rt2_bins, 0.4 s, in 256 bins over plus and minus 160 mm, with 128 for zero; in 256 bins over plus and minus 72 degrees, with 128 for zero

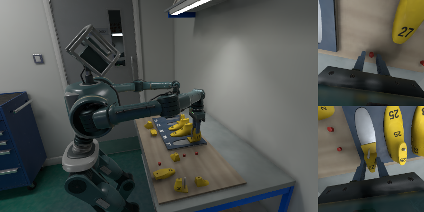R 566 -110 92, -1 1 -100, 0 100 1, 31. L 610 359 34, 0 0 -100, 1 100 0, 31. Base. Camera 161 -929 579, 22 91 -35, 97 -24 -4

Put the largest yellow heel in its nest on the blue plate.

0 128 128 127 128 128 128 153 128 128 121 128 128 128 255 128 128 128
